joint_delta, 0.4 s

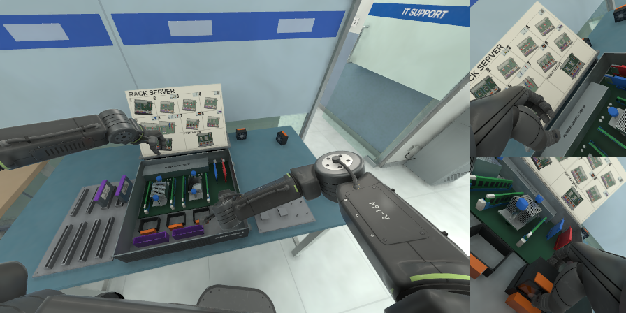R joints 77 6 -118 106 28 -77 104, 419 69 46, 7 -6 -100, 97 25 6, 31, tips 12 12 104, 19 56 104, 7 57 102, -8 28 56, -18 34 44. L joints 112 69 -122 108 66 -49 50, 541 331 217, 0 0 -100, -100 0 0, 18, tips 13 -24 104, 20 -54 105, 6 -55 105, -8 -34 56, -18 -33 50. Torso joints 768. Base. Camera 127 9 633, 69 5 -72, 8 -100 0

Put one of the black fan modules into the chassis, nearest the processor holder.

R500501503514493484504505t500497500i500503500m500501500r500500500l500500500 L503503500504499497500501t500499500i500499501r500500500l500500500 B500500500
